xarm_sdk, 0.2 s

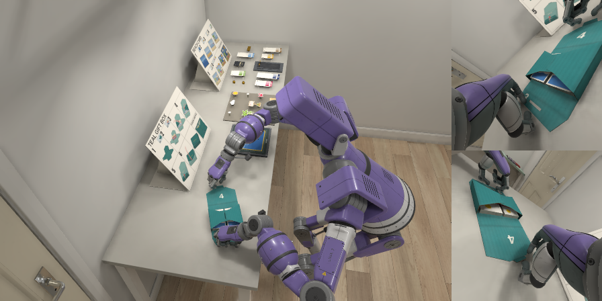R 544 -79 9, 15 2 -99, 61 78 11, 10, tips 18 29 106, 18 65 108, 6 43 74, -10 40 66. L 485 207 -2, 13 8 -99, -97 20 -11, 10, tips 17 -29 106, 17 -65 108, 7 -43 74, -10 -40 66. Base. Camera 398 848 1163, 8 -70 -71, -100 -6 -4
right.set_servo_cartesian([544.0, -78.8, 9.0, 173.5, 6.1, 141.5])
right.set_gripper_position(88)
right.move_thumb(17.7, 29.2, 106.3)
right.move_index(17.7, 64.9, 107.8)
right.move_middle(6.3, 43.4, 74.3)
right.move_ring(-10.1, 40.2, 66.1)
left.set_servo_cartesian([484.7, 206.8, -2.1, -173.5, 6.1, -101.2])
left.set_gripper_position(88)
left.move_thumb(17.3, -28.9, 106.4)
left.move_index(17.5, -64.6, 107.9)
left.move_middle(6.6, -43.0, 74.2)
left.move_ring(-10.1, -40.2, 66.2)
base.move(0.0, 0.0, 0.0)

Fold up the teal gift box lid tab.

right.set_servo_cartesian([544.3, -77.9, 4.5, 174.3, 6.1, 142.0])
right.set_gripper_position(90)
right.move_thumb(17.8, 29.4, 106.0)
right.move_index(17.6, 64.3, 107.8)
right.move_middle(6.3, 43.3, 74.4)
right.move_ring(-10.2, 40.2, 66.2)
left.set_servo_cartesian([484.8, 206.8, -2.5, -173.5, 6.1, -101.2])
left.set_gripper_position(90)
left.move_thumb(18.3, -28.8, 106.4)
left.move_index(17.3, -64.7, 108.0)
left.move_middle(6.6, -43.0, 74.3)
left.move_ring(-10.1, -40.3, 66.5)
base.move(0.1, -0.1, 0.0)
